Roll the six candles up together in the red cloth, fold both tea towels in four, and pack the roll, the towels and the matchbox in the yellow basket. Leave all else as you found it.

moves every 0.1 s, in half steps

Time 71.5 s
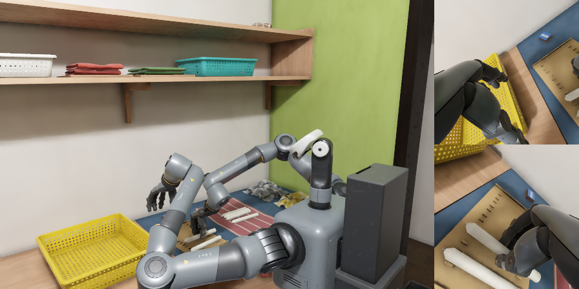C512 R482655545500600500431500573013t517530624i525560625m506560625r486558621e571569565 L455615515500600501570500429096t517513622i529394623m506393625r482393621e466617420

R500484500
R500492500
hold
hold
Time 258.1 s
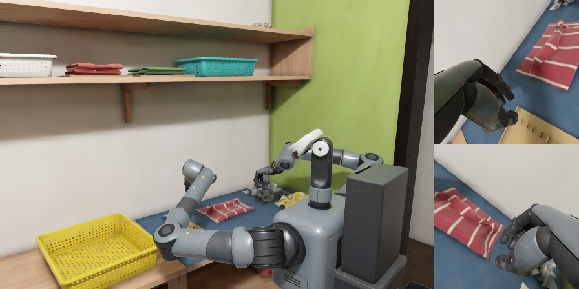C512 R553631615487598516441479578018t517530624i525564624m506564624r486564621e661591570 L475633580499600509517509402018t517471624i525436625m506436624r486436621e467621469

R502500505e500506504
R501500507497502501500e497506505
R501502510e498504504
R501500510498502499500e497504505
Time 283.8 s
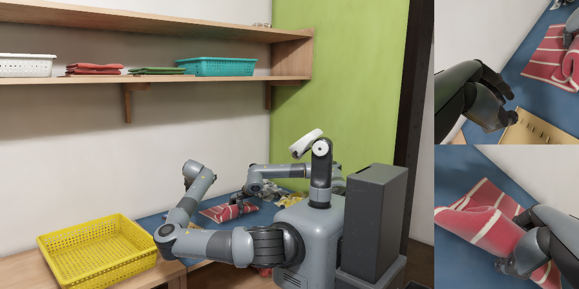C512 R523662610497600504440496580028t517526624i525569625m506571625r483595621e628604591 L475633581499600509517509402018t517471624i525436625m506436624r486436621e467621469

R508502490
R508500489
R508500489
hold
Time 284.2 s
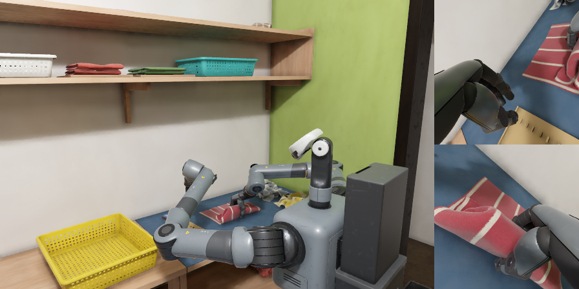C512 R524662607497600504440495580028t517525624i525569625m506571625r483595621e630603591 L475633580499600509517509402018t517471624i525436625m506436624r486436621e467621469

hold
hold
hold
R503502495
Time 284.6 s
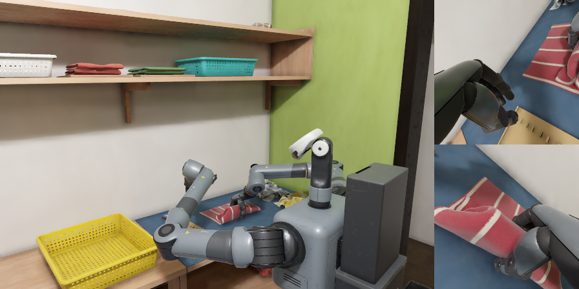C512 R524662607497600504440496580028t517525624i525569625m506571625r483595621e630603591 L475633580499600509517509402018t517471624i525436625m506436624r486436621e467621469

R505502491
R508500489500502500500
R508500489
R508500490500502500500
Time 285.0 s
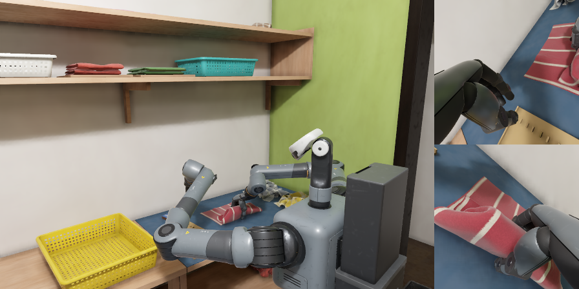C512 R526662605497600504441495580028t517525624i526569625m506571625r483595621e631603590 L475633580499600509517509402018t517471624i525436625m506436624r486436621e467621469

R508500490500502500500
R508500490
R506502489500502500500
R507502488
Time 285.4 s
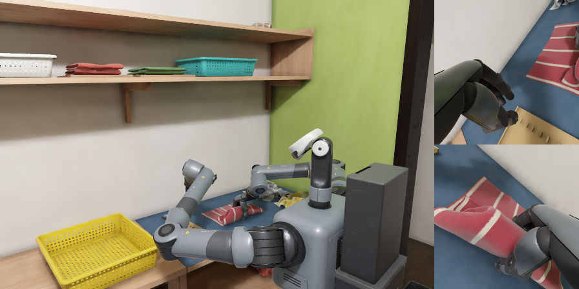C512 R527662604497600504442495581028t516526623i526569625m506571625r483595621e632602590 L475633580499600509517509402018t517471624i525436625m506436624r486436621e467621469

R508500489500502500500
R508500489
R508500490500502500500
R508500490
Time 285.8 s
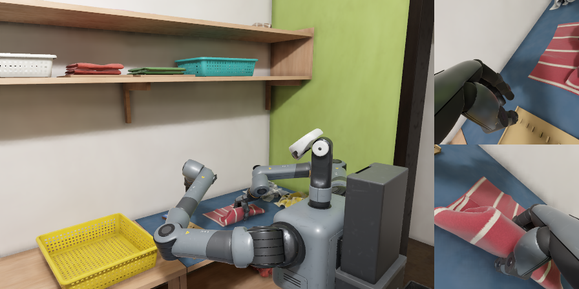C512 R529662601497600504443495582028t517525624i526569625m506571625r483595621e633602590 L475633580499600509517509402018t517471624i525436625m506436624r486436621e467621469

R508500490500502500500
R506500489500502500500
R506500489500502500500
R508500490500502500500
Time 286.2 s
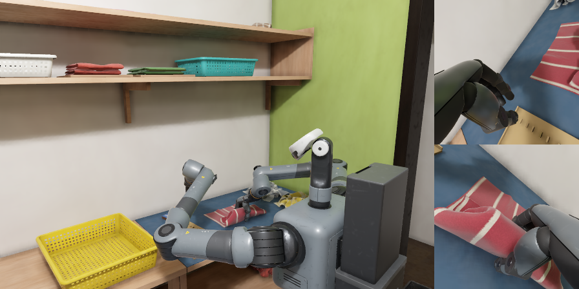C512 R530662599497600504444495583028t517525624i526569625m506571625r483595621e634602589 L475633580499600509517509402018t517471624i525436625m506436624r486436621e467621469

R508500489500502500500
R508500489500502500500
R506500489500502500500
R506500489500502500500
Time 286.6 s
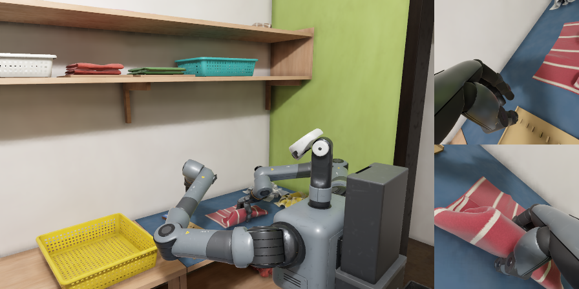C512 R531662597497600504445495583028t516525624i526569625m506571625r483595621e634601589 L475633580499600509517509402018t517471624i525436625m506436624r486436621e467621469

R508500490500502500500
R508500490
R508500490500504500500
R508500489
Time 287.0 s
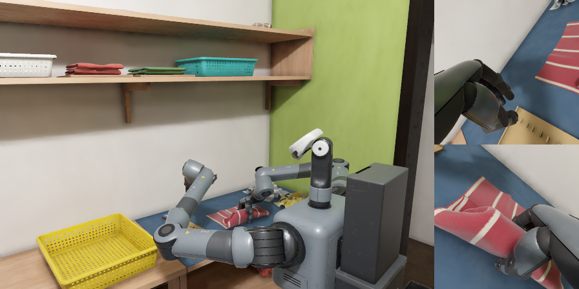C512 R533662595497600504447495585028t517525624i526569625m506571625r483595621e635601589 L475633580499600509517509402018t517471624i525436625m506436624r486436621e467621469

R507500488
R506500489501502498500
R506500489
R506502489500502500500
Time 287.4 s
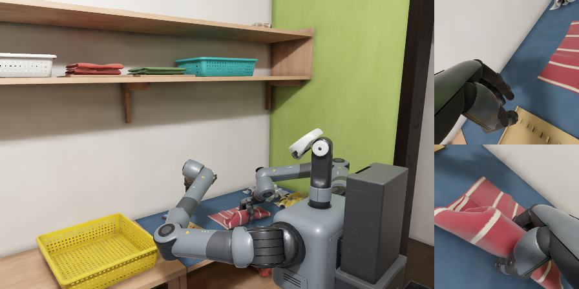C512 R534662593498600504448495585028t517525624i526569625m506571625r483595621e635601589 L475633581499600509517509402018t517471624i525436625m506436624r486436621e467621469

R508500490
R508500490500502500500
R508500490
R508500489500502500500
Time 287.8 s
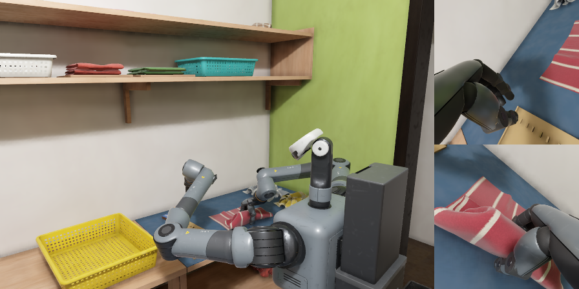C512 R536662591497600504448495586028t517525624i526569625m506571625r483595621e636600588 L475633580499600509517509402018t517471624i525436625m506436624r486436621e467621469

R508500490
R508500490500502500500
R508500490500502500500
R508500490500502500500
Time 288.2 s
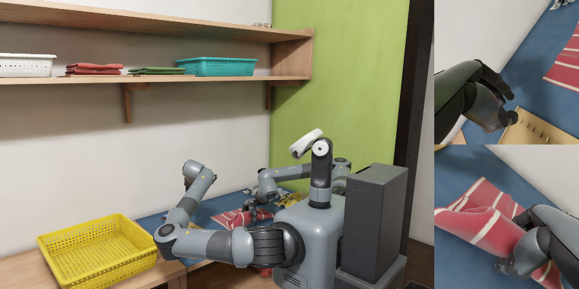C512 R537662589497600504450495586028t517525624i526569625m506571625r483595621e637600588 L475633580499600509517509402018t517471624i525436625m506436624r486436621e467621469

R506500489
R506500489500502500500
R508500490
R506500494500502500500
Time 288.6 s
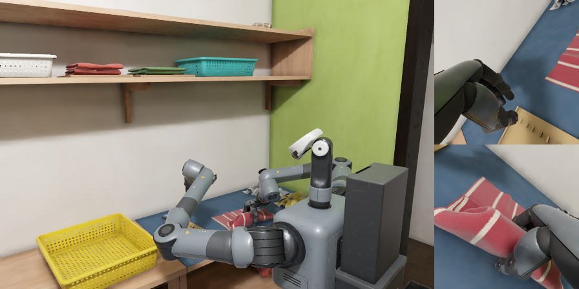C512 R539662587497600504451495587028t517525624i526569625m506571625r483595621e638600588 L475633580499600509517509402018t517471624i525436625m506436624r486436621e467621469

hold
R501502498
hold
Lt500502500i500498500m500498500r500498500
L504502505500506500500t500507500i501492500m500492500r499492500
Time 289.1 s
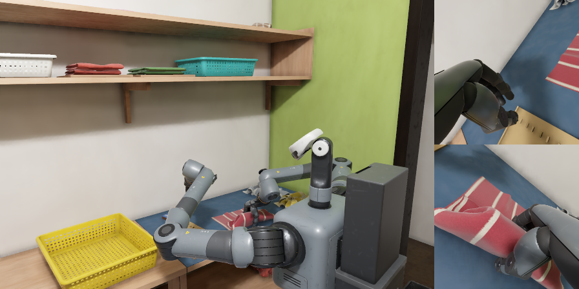C512 R539662587497600504451495587028t517525624i526569625m506571625r483595621e638600588 L475633581499600509516509402021t517472624i525435625m506435624r486435621e467621469

L510506510499512502500t500513500i501487500m500487500r499487500
L515510518499520502500i501489500r499489500
L520514522499526502500
L522516526499530502500m500498500
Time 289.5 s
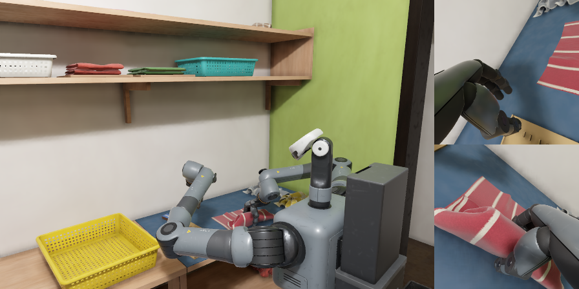C512 R539662587497600504451495587028t517525624i526569625m506571625r483595621e638600588 L479636585499600508500508400044t517484624i526423625m506423624r485422621e468621472

L522516526498530504500
L523516524498530504500
L521516523499530502500
L521516525499530502500
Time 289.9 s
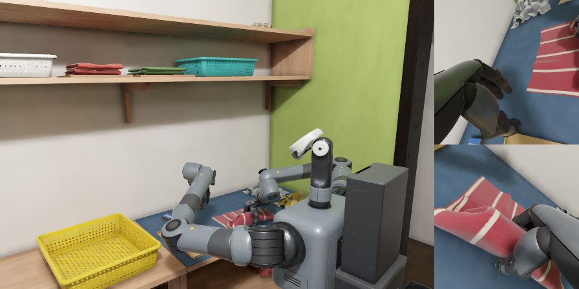C512 R539662587497600504451495587028t517525624i526569625m506571625r483595621e638600588 L484640590499600507476507403045t517484624i526423625m506422624r485422621e471621478

L522516526499530502500
L522516526499528502500
L523516524498528504500
L521516523498530504500
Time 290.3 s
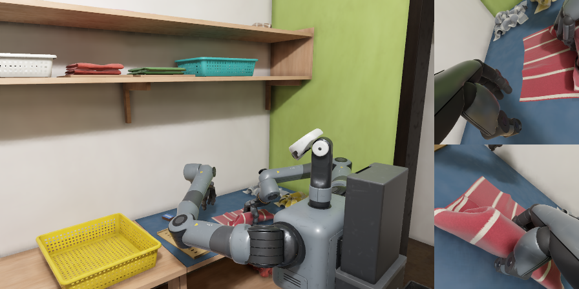C512 R539662587497600504451495587028t517525624i526569625m506571625r483595621e638600588 L489643596498600506455505411045t517484624i526422625m506422624r485422621e476621486

L522518526499530502500
L524526527499528502500
L526532528498528504500
L526542528500528504500
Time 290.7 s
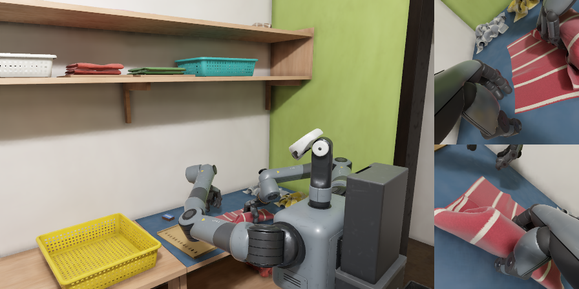C512 R539662587497600504451495587028t517525624i526569625m506571625r483595621e638600588 L493649601498600505438503421045t517484624i526423625m506422624r485422621e483620495

L526546528500528504500
L521540523500522504500
L516530516498516504500
L508516507499508502500
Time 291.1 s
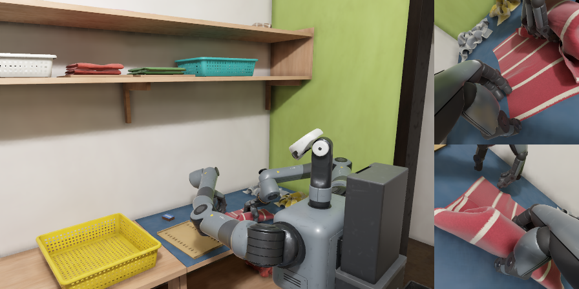C512 R539662587497600504451495587028t517525624i526569625m506571625r483595621e638600588 L498658606496600505425500434045t517484624i526422625m506422624r485422621e492619503

hold
hold
hold
hold
L500500500
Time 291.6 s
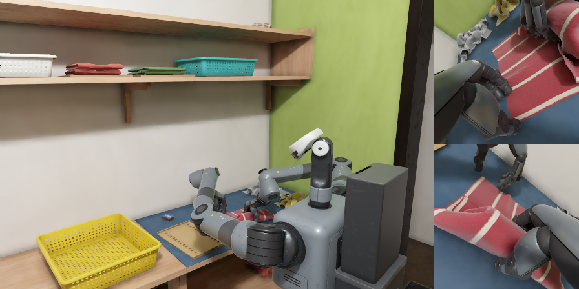C512 R539662587497600504451495587028t517525624i526569625m506571625r483595621e638600588 L498658606496600505425501434045t517484624i526422625m506422624r485422621e493619503

L500504500
L501506498
L501506498
L501504498
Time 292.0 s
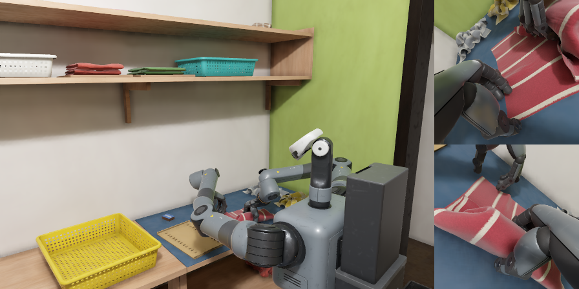C512 R539662587497600504451495587028t517525624i526569625m506571625r483595621e638600588 L498659606496600505425501434045t517484624i526422625m506422624r485422621e492620503

L501506498
L499506497
L499506497
L501504498
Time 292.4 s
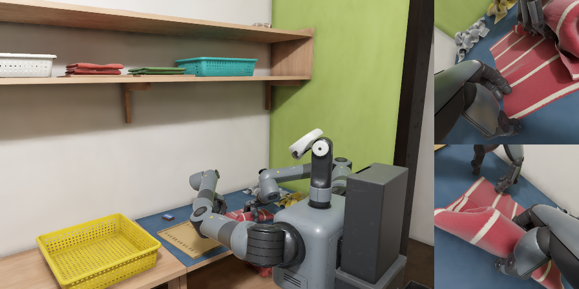C512 R539662587497600504451495587028t517525624i526569625m506571625r483595621e638600588 L498661606496600505425501434045t517484624i526422625m506422624r485422621e492621502

L500504500
L500506500
L500506500
L501506498
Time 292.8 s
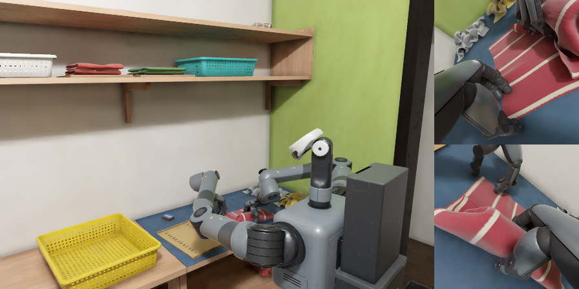C512 R539662587497600504451495587028t517525624i526569625m506571625r483595621e638600588 L498662606496600505425501434045t517484624i526423625m506422624r485422621e492621502

R500500500 L500500500
Li500499500
hold
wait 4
L501500498
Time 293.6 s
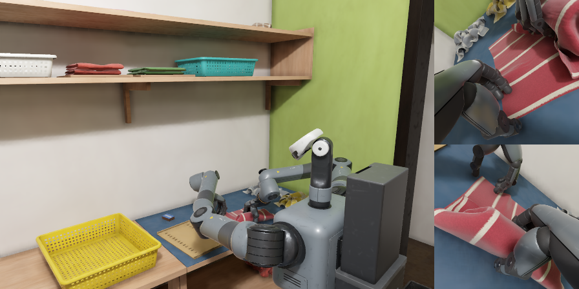C512 R539662587497600504451495587029t517525624i526569625m506571625r483595621e638600588 L498662606496600505425501434045t517484624i526422625m506422624r485422621e492621502

L501502498501502498500
hold
L500502500501500498500
hold
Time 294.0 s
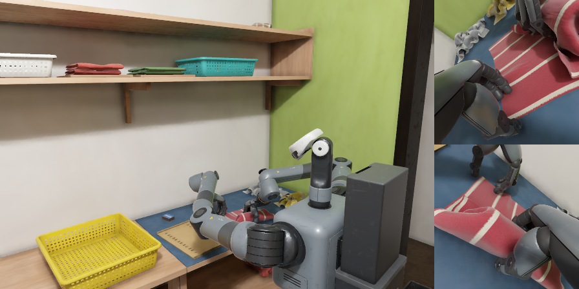C512 R539662587497600504451495587029t517525624i526569625m506571625r483595621e638600588 L499662606497600506425502434045t517484624i526422625m506422624r485422621e492622502

hold
L498502499
L498504499501500498500
L498504499504500497500
L498504499504500497500
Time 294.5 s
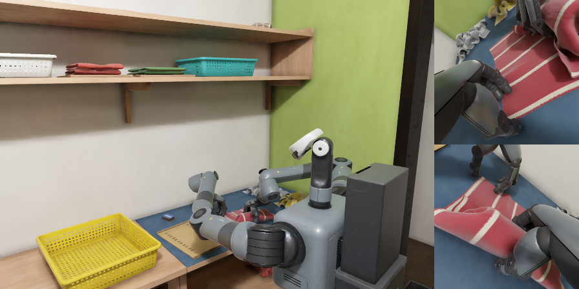C512 R539662587497600504451495587029t517525624i526569625m506571625r483595621e638600588 L499662606498600507425504434046t517484624i526422625m506422624r485422621e491622501

hold
hold
L504504502497500501500t500495500i500505500m500505500r500505500
L504504505496500503500
